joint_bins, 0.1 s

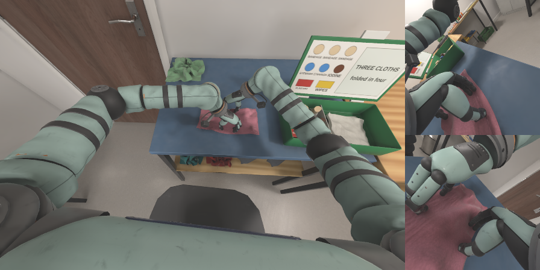R joints 54 27 -34 74 103 -92 -26, 538 -71 834, 0 0 -100, 2 100 0, 40, tips 13 13 104, 18 66 106, 3 66 105. L joints 74 30 -75 91 98 -55 -6, 437 -67 834, 0 1 -100, 1 100 1, 39, tips 12 -13 104, 18 -65 105, 4 -65 105. Torso joints 234. Base. Head 6 54. Camera 134 7 1340, 46 6 -89, 10 -99 -1

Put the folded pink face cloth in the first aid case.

128 127 128 127 127 129 127 127 128 128 128 128 128 128 128 128 128 128 128 128 128 128 128 128 125 128 128 128 128 128 128 128 128 128 128 128 128 128 128 128
